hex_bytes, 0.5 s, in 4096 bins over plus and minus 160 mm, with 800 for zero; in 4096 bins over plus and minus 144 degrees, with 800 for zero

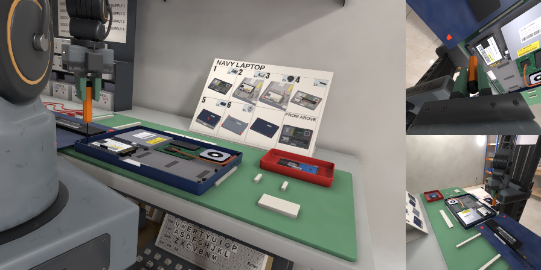R -251 107 621, 0 100 0, 77 0 64, 18. Base. Camera 257, 3 27 96, 99 -12 0

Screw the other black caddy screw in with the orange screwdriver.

80A7F58017FF8008C4E91800800800
